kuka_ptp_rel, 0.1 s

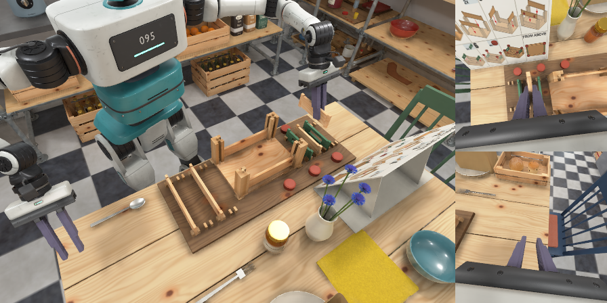R joints 82 116 -111 142 -142 48 61, 331 -448 125, 56 -15 -82, -26 -97 0, 27. L joints 78 65 -73 98 -101 77 18, 545 350 194, 33 -8 -94, -26 -97 -1, 8. Torso joints 359. Base. Camera 774 -357 801, -43 47 -77, 73 68 1

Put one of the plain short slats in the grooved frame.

L: PTP_REL {A1 0.02, A2 -1.35, A3 -0.08, A4 3.01, A5 -1.21, A6 0.97, A7 4.28}
L: GRIP(0.5)
